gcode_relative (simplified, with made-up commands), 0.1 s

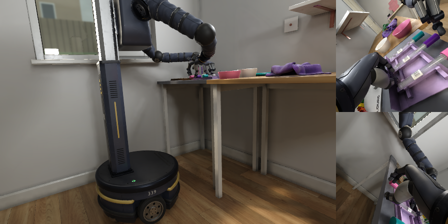R 439 -19 817, 15 45 -88, -21 88 42, 34, tips 15 22 124, 24 71 126, 6 71 126, -10 41 66, -21 39 59. L 617 17 806, 9 -29 -95, -13 95 -30, 7, tips 15 -31 125, 16 -63 126, 6 -44 74, -10 -40 66, -21 -39 59. Base. Camera -304 -1181 807, 41 89 -17, 90 -43 -6

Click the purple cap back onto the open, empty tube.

T1 G91 G1 X6.0 Y0.3 Z0.1
T2 G91 G1 X-0.8 Y-0.5 Z-0.8 A0.0 B0.0 C0.0 S6.7
